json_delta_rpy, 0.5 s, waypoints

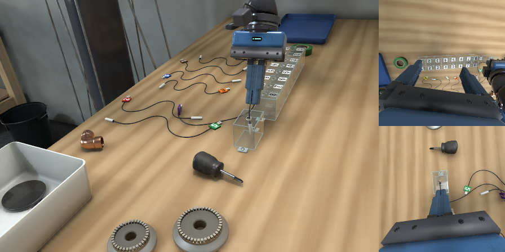R 588 -54 72, 21 -43 -88, -90 -44 0, 1. L 540 210 216, 12 -8 -99, 17 -98 10, 94. Base. Camera 948 -501 369, -67 53 -52, 66 74 -10

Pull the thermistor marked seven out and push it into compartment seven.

{"right": {"position": {"x": -1.5, "y": -0.1, "z": 2.6}, "rotation": {"roll": -1.3, "pitch": -0.4, "yaw": 0.0}, "grip": 0.00}, "left": {"position": {"x": 0.1, "y": 0.0, "z": 0.0}}, "base": {"forward": 0.1, "left": 0.1, "turn_left": 0.0}}
